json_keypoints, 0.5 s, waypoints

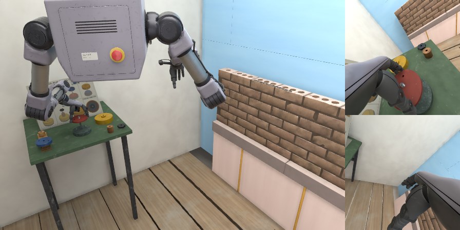R 446 -250 1159, 4 -1 -100, 100 -2 4, 96, tips 15 -12 123, 26 105 124, 5 106 125, -16 106 122, -40 102 103. L 477 339 955, -1 0 -100, -73 68 1, 93, tips 15 7 125, 25 -101 126, 5 -102 125, -12 -43 56, -28 -40 51. Base. Camera -888 -205 1607, 90 -2 -44, -4 -100 -4
{"right": {"points": [441.3, -248.3, 1279.2, 388.1, -248.8, 1157.0, 504.0, -250.9, 1161.6], "thumb": [15.0, -12.0, 123.1], "index": [25.9, 105.4, 124.4], "middle": [5.0, 106.3, 125.3], "ring": [-16.1, 106.2, 121.7], "little": [-39.7, 102.0, 103.2]}, "left": {"points": [478.0, 339.3, 1074.7, 435.2, 378.2, 955.2, 518.0, 300.6, 954.2], "thumb": [14.9, 7.0, 124.6], "index": [25.5, -101.3, 125.7], "middle": [5.0, -101.7, 125.2], "ring": [-11.8, -42.7, 55.7], "little": [-27.8, -40.3, 50.7]}, "base": [0.0, 0.0, 0.000]}

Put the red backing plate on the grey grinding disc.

{"right": {"points": [441.3, -248.4, 1279.2, 388.1, -248.9, 1157.0, 504.0, -251.0, 1161.6]}, "left": {"points": [477.8, 339.4, 1023.7, 440.5, 373.0, 904.1, 512.3, 305.8, 903.3], "thumb": [17.1, -21.2, 127.6], "index": [24.5, -86.7, 128.4], "middle": [5.0, -88.0, 126.1], "ring": [-11.7, -42.8, 55.6], "little": [-27.4, -39.6, 51.2]}, "base": [0.2, 0.3, 0.000]}
